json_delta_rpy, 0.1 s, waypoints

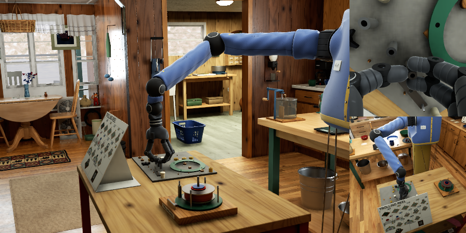R 846 -377 879, -6 5 -100, -84 53 8, 0, tips 0 -11 158, 15 9 159, -15 9 159. Base. Camera 1013 1394 1396, -13 -98 -17, -99 14 -3

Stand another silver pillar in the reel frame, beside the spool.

{"arm": {"position": {"x": -1.2, "y": 4.8, "z": 17.0}, "grip": 0.01, "thumb": {"thumb_x": 0.0, "thumb_y": 1.0, "thumb_z": -0.8}, "index": {"index_x": 0.0, "index_y": -0.3, "index_z": 0.2}, "middle": {"middle_x": 0.0, "middle_y": -1.5, "middle_z": -0.7}}}
